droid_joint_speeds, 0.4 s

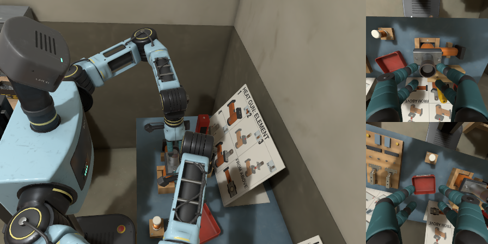R joints 102 41 -85 113 103 -98 -32, 406 -113 261, 0 0 -100, -27 96 0, 44, tips 19 -30 131, 19 30 131, -19 30 131, -19 -30 131. L joints 105 36 -92 119 99 -89 -7, 390 77 231, 9 0 -100, -1 100 0, 33, tips 19 25 131, 19 -24 130, -19 -25 130, -19 25 131. Torso joints 736. Base. Camera 291 -455 946, 14 66 -73, 99 -12 9

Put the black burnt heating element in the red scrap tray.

[0.00, 0.00, 0.00, 0.00, 0.00, 0.00, 0.00, 0.60, 0.000, 0.000, 0.000, 0.000, 0.000, 0.000, 0.000, 0.000, 0.000, 0.000, 0.000, 0.000, -0.08, 0.01, -0.06, 0.03, -0.10, 0.06, 0.01, 0.72, 0.000, 0.014, 0.008, 0.000, -0.025, 0.010, 0.000, -0.022, 0.010, 0.000, 0.024, 0.010, 0.000, 0.000, 0.000, 0.000]
